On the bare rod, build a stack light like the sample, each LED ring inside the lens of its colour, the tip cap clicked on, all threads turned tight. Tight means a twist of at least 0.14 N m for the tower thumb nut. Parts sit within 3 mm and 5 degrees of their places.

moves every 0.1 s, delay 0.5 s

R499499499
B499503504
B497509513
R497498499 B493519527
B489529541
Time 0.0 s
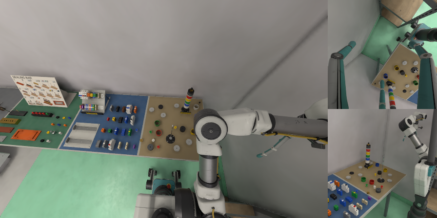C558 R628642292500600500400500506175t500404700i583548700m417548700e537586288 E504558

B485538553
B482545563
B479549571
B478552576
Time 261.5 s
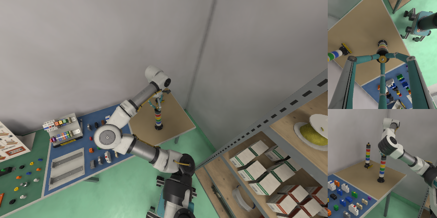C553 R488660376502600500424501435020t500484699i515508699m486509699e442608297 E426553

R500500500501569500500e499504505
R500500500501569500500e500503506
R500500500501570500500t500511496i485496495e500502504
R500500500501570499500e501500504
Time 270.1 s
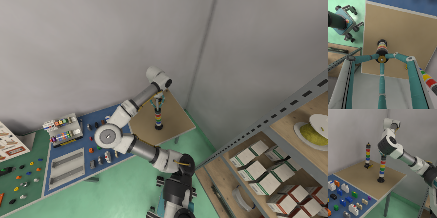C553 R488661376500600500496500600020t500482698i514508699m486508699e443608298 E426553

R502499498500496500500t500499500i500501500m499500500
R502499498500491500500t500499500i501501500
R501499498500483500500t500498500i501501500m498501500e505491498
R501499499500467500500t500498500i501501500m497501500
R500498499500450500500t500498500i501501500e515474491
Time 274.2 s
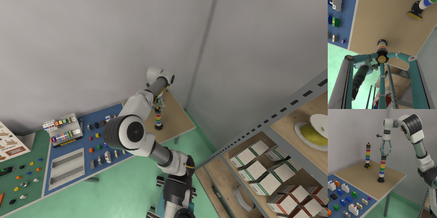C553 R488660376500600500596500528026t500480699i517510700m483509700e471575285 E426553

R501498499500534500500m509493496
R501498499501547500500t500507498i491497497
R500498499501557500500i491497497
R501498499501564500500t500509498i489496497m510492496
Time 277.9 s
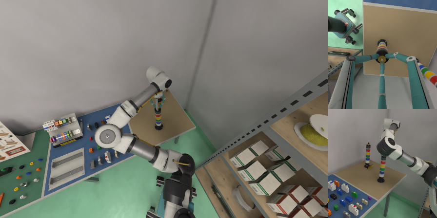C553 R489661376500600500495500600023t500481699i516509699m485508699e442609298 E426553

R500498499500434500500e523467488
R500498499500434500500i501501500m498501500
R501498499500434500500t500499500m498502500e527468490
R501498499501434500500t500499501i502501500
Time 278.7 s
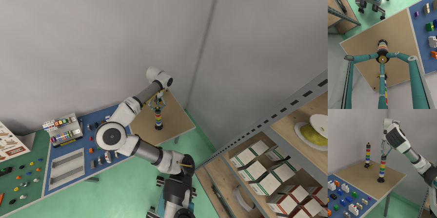C553 R489661376501600499402501522031t500478699i519511699m481511699e454590290 E426553

R501499498501434500500e513490501
R500499498500434500500e504498503
R500499499500434500500e499501504
R501499499500434500500t500499500e503499504
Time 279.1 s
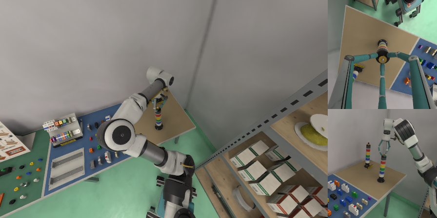C553 R489661376500600500411500454033t500477700i520511699m480512699e466579286 E426553

R501498499500434500500e501499504
R501499498500433500500e500500504
R501498498500433500500e499501504
R501499498500434501500e500501505
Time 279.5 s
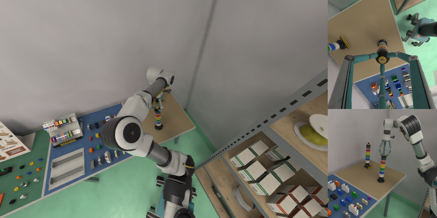C553 R488661376500600500471500404033t500477700i520511699m480512699e469576285 E426553

R501499499500434501500e499501505
R501499499500434501500e498502505
R501499499500434500500e499501505
R500499498500436500500e499502505
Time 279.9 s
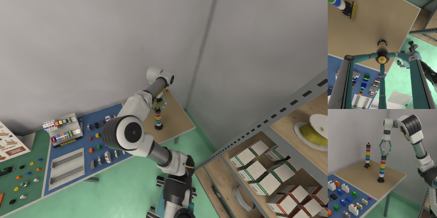C553 R488661376500600500548500412034t500476700i520511699m480512699e469576285 E426553

R501498498500449500500e497502505
R501498498500465500500
R501498499500482500500
hold
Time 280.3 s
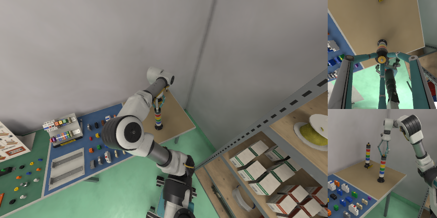C553 R488661376500600500598500482034t500476700i520511699m480512699e469576286 E426553

R501499499
hold
hold
Rt500506500i496498500m504497500
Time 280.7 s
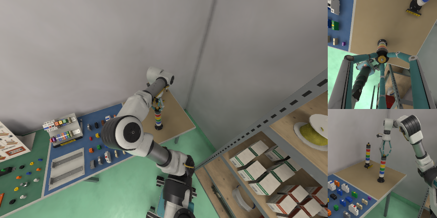C553 R488661376500600500595500531034t500476700i520511699m480512699e469576286 E426553

R501498498500502500500
R501498498500504500500t500506500i496498500m504498500
R501499498501505500500t500501500i496498500m504498500
R501499499501509500500t500502499i499500500m501500500
R501499499500514500500t500506498i495497498m505497498
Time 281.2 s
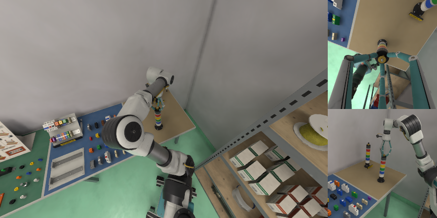C553 R488661376500600500595500532031t500478700i520511699m481511699e470576286 E426553

R501499499500524500500t500511497i490495496m510494496
R501499499500534500500t500513496i487493495m513491495
R501499499500547500500
R501498499500557500500
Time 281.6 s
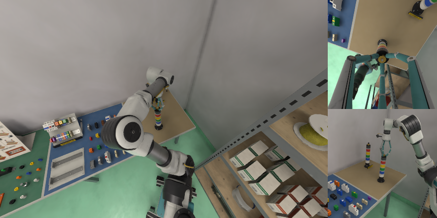C553 R488661376500600500596500527024t500481700i516509700m485509700e469577285 E426553

R501498499500564500500
R501498499501566500500
R501499499501567500500
R501499499500567500500
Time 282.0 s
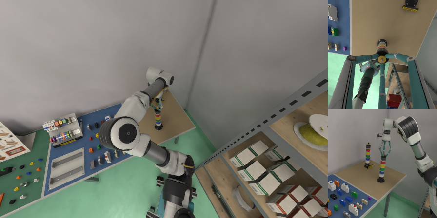C553 R488661376500600500600500498021t500483699i514508699m486509699e462582287 E426553

R501499499500567500500
R502499499500567500500
R501499499500567500500
R501499499500566500500e489524515
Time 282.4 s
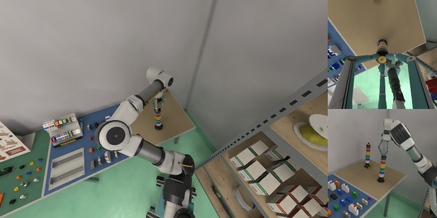C553 R488661376500600500572500430021t500483699i514509699m486509699e452593290 E426553

R501499499500566500500t500510497i489492496m513490495e495513510
R502498499500566500500e499504505
R501499499500567500500e501500503
R501499499500567500500e500502504
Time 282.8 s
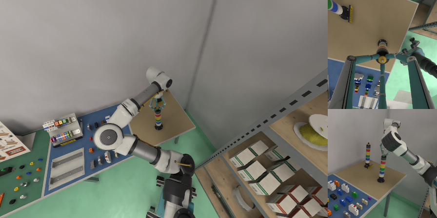C553 R488661376500600501499501400021t500484699i514509699m486509699e444606296 E426553

R501499499500567500500i487492495e500502504
R501499499500567500500e500502504
R501499499500567500500e502498503
R501499499500567500500e502498503
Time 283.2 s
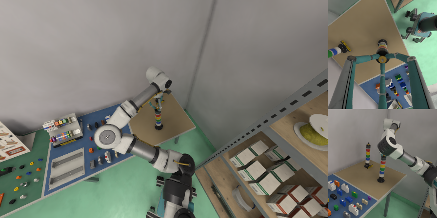C553 R488661376500600500428500431021t500484699i515509699m486509699e442609298 E426553

R501499499500567500500e501500504
R501499499500567500500e500503506
R501499499500567500500e499504505
R501499499500565500500i486493495m511489495e500502504
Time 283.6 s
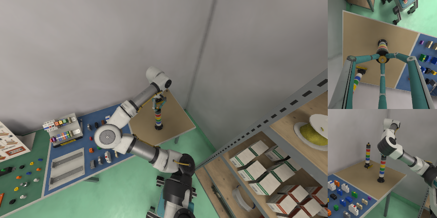C553 R489661376500600500400500504021t500484699i515509699m486509699e443608298 E426553

R501499498500556500500e500502504
R501499498500543500500e503496502
R501499498500526500500
hold
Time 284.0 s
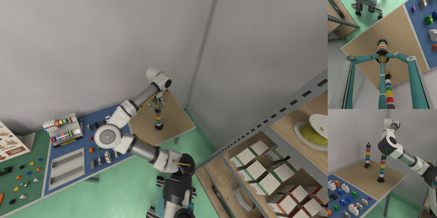C553 R488661376500600500441501581021t500483699i515508699m487509699e443608298 E426553

hold
R501498499
hold
Rt500508498i491495497m509493496
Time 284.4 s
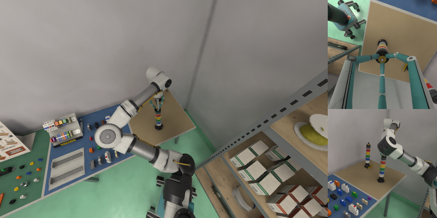C553 R489661376500600499490501600020t500483699i515508699m486508699e443607298 E426553

R501499498501499500500t500503499i497498499m503498499
R502499498501497500500t500499500i501500500m499500500
R501499498500492500500i501501500m499501500e504493499
R501499499500483500500t500498500i501501500m498501500
R501498499500467500500t500498500i502501500m498501500
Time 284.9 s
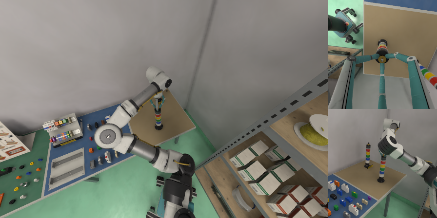C553 R488661376500600499496501600021t500483699i515508699m486508699e443608298 E426553

R501498498500451501500t500497500i503501500m497502500
R501498498500440500500m497502500e519470489
R501498498500436500500t500498500
R501498499500435500500i501501500m498501500e524468490
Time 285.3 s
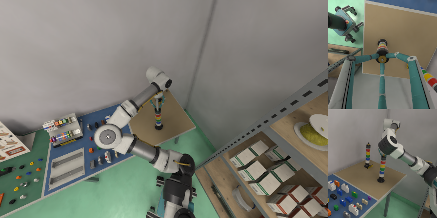C553 R489661376500600499487501599025t500481699i517510699m484509699e444605296 E426553

R500498499500435500500t500499500
R500499499500435500500e528469492
R501499498501435500500
R501498498501435501500e534469493
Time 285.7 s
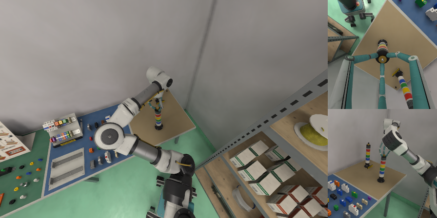C553 R489661376500600499431501572031t500478699i519511699m481511699e450596292 E426553

R501498498500435501500
R500498499500435500500e529477499
R501499499500435500500e515488501
R500499498501435500500e508494502
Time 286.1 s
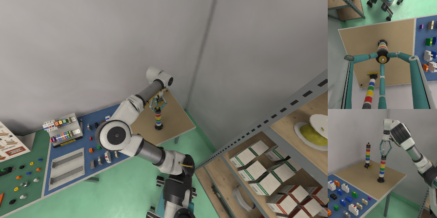C553 R489661376501600500400501502033t500477699i520512699m480512699e459585288 E426553

R500499498500436500500e502499503
R500499499500435500500e499502504
R501498499500435500500e498502505
R501498499500435500500e498502504
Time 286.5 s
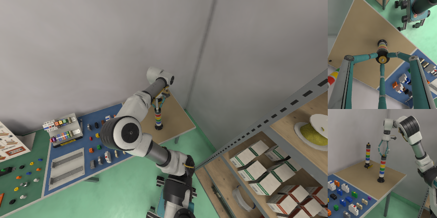C553 R488661376500600500435500424034t500477699i520512699m480512699e469577286 E426553

R501498498500435500500e499501504
R501499498500435500500e500501504
R501499498500435501500e499501505
R501499499500435501500e502499505
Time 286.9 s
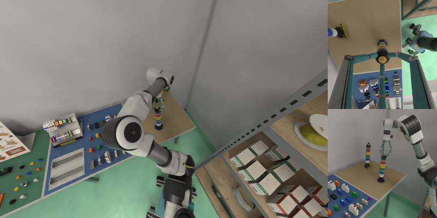C553 R488661376500600500497500400034t500477699i520512699m480512699e469576285 E426553

R502498499500435501500e501500505
R501499499500435500500e502499504
R501499498500438500500e499501504
R500499498500450500500e501500504
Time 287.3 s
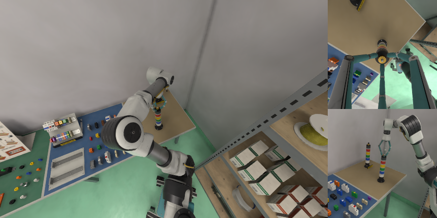C553 R488661376500600500568500427034t500477699i520512699m480512699e469576285 E426553

R501498498500465500500e498502504
R501498499500482500500
hold
hold
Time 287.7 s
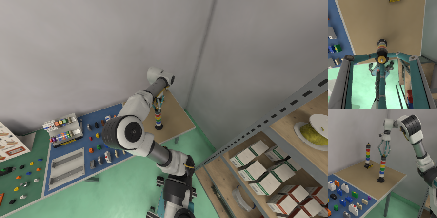C553 R488661376500600500600500495034t500477699i520512699m480512699e470576286 E426553

hold
hold
Rt500503500i499499500m502499500
R501499498500502501500t500505500i497498500m504498500
